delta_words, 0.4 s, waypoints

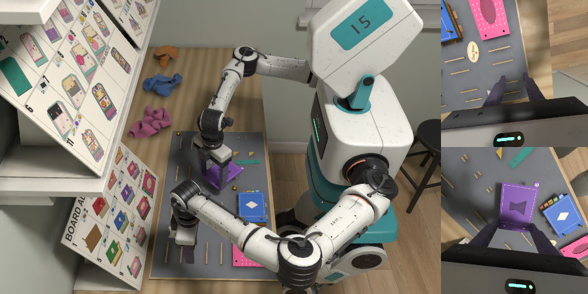R -20 986 833, 0 100 0, 69 0 -72, 87. L -77 980 554, 0 100 0, -9 0 -100, 48. Base. Camera 1863, 0 71 70, 100 -1 0

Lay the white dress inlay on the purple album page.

R right 66 down 2 near 100 ccw 32 close 12 L right 0 B500500500
